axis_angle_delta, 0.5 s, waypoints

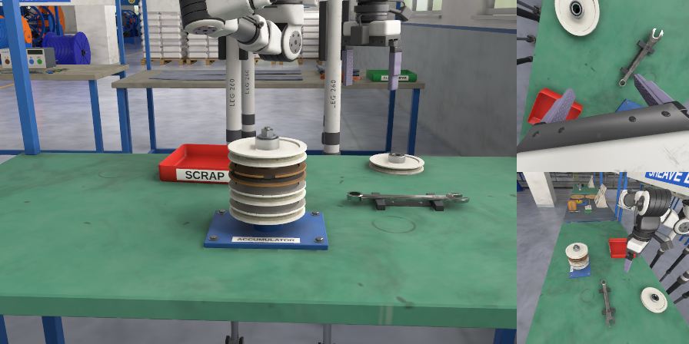R 599 224 226, 0 3 -100, 69 72 2, 107. Base. Camera 1656 139 358, -94 -13 -30, -14 99 -1

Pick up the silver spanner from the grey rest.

position: 7.5 2.6 -7.9; rotation: 0.60 0.24 -0.77 32.6; gripper: 4.0
base: 0.0 0.0 0.0
